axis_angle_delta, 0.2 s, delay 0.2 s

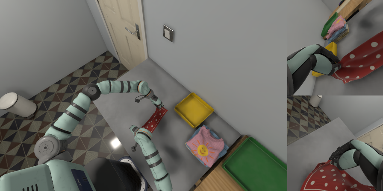R 404 118 111, 0 -3 -100, -2 100 -3, 0, tips 10 41 101, 19 44 104, 2 49 106. L 631 163 113, 6 -13 -99, -39 91 -14, 0, tips 15 -38 102, 19 -48 105, 4 -45 104. Base. Camera 394 -127 983, 22 43 -88, 78 -61 -11

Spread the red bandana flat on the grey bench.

right position: -0.6 2.7 -1.9; rotation: -1.00 -0.05 -0.02 2.7; thumb: 0.6 1.8 -1.0; index: -0.2 -1.3 -0.7; middle: 0.1 -1.1 -0.5
left position: -0.6 2.8 -1.9; rotation: -0.93 -0.37 0.01 4.4; thumb: 0.1 -2.0 -1.0; index: -0.2 1.8 -0.9; middle: 0.0 0.7 -0.4
